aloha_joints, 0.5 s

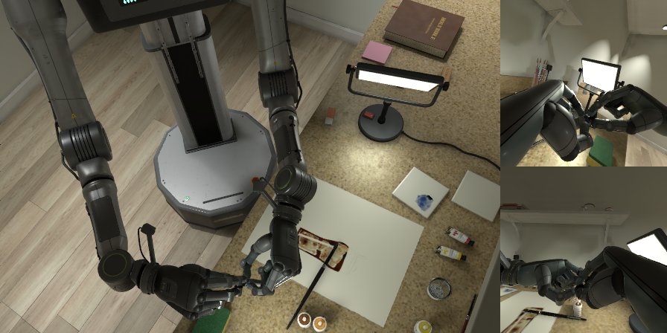R joints 43 4 52 92 -54 -54, 796 28 1059, 7 83 -55, 65 38 66, 0, tips 18 47 147, 28 68 150, 7 59 148, -12 51 66, -26 50 60. L joints 28 1 78 48 -33 11, 805 47 1040, 37 -80 -47, -91 -21 -35, 5, tips 21 -38 128, 22 -69 129, 8 -53 75, -12 -51 66, -26 -50 60. Torso joints 887. Camera 1012 84 1936, -48 4 -88, 23 97 -9
[0.483, 0.010, 1.365, 0.836, -0.573, 0.185, 0.04, 0.021, -0.038, 0.128, 0.022, -0.069, 0.129, 0.008, -0.053, 0.075, -0.012, -0.051, 0.066, -0.026, -0.050, 0.060, 0.751, 0.066, 0.907, 1.607, -0.944, -0.935, 0.00, 0.018, 0.047, 0.147, 0.028, 0.068, 0.150, 0.007, 0.059, 0.148, -0.012, 0.051, 0.066, -0.026, 0.050, 0.060, 0.887]

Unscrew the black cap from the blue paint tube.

[0.482, 0.010, 1.367, 0.834, -0.573, 0.187, 0.00, 0.022, -0.046, 0.124, 0.023, -0.062, 0.126, 0.008, -0.052, 0.076, -0.012, -0.052, 0.066, -0.025, -0.049, 0.061, 0.869, 0.094, 0.635, 1.822, -1.122, -1.386, 0.00, 0.020, 0.056, 0.144, 0.026, 0.059, 0.146, 0.007, 0.059, 0.148, -0.012, 0.051, 0.066, -0.026, 0.049, 0.060, 0.887]
